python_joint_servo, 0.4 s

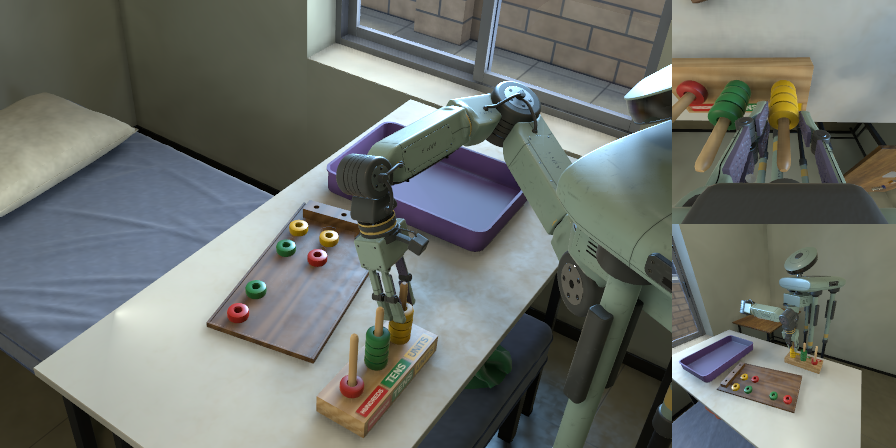R joints 17 108 -78 120 -49 94 -97, 422 255 119, -31 -14 -94, 40 -92 0, 39. Torso joints 577. Base. Camera -376 884 1065, 67 -42 -61, -51 -86 2
arm.servo_j([0.295, 1.880, -1.363, 2.099, -0.855, 1.640, -1.700])
arm.gripper.move(0.039)
torso.move(0.577)
base.move(0.000, 0.000, 0.000)

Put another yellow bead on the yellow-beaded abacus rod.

arm.servo_j([0.296, 1.879, -1.364, 2.101, -0.858, 1.638, -1.700])
arm.gripper.move(0.055)
